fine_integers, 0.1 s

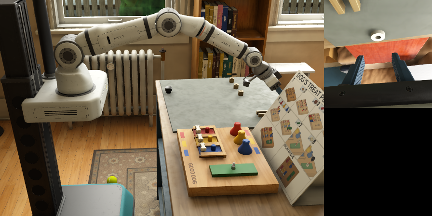R 911 7 87, 66 0 -75, 0 100 0, 48. Base. Camera 364 -1428 751, 2 89 -45, 100 -2 0
91107,718,8735,1,24191,42,4792,0,0,0

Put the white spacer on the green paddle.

91406,969,8043,-11,24119,73,4792,9,-1,0
